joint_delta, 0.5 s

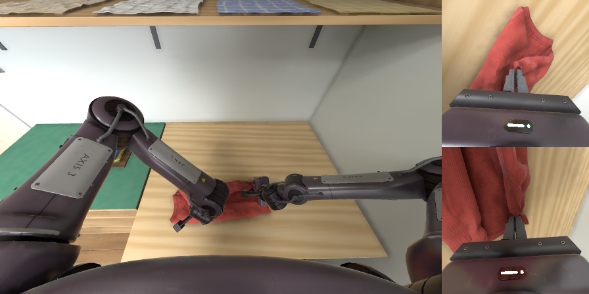R joints 77 53 -124 119 -20 -51 30, 434 -165 834, 55 7 -83, 82 11 56, 3. L joints 92 3 -130 117 -75 -29 151, 341 98 847, 34 23 -91, 74 53 41, 5. Torso joints 781. Base. Head 0 50. Camera 132 -2 1488, 64 0 -77, 0 -100 0

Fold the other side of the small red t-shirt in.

R501502499500505501495520 L502500500505501498490520 B500500500
